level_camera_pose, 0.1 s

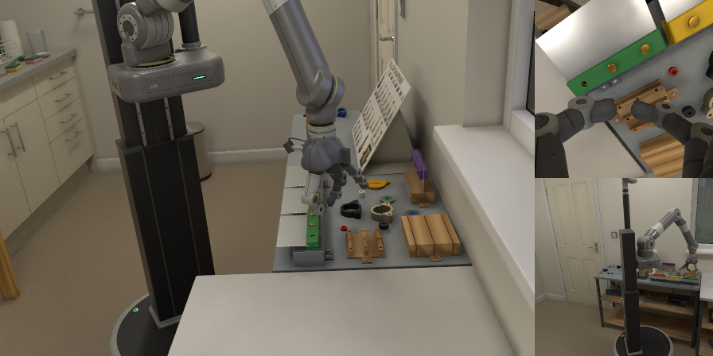R 82 578 1151, 0 100 -1, 61 1 79, 15, tips 0 -20 158, 30 123 159, 0 18 160, -30 125 157. Base. Camera 1457, -4 39 92, 100 10 0
R520644538500600499561501579015t500500500i500500500m500500500r500500500 B500500500

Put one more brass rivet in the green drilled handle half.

R530644537500600500548500588015i500502498r500501500
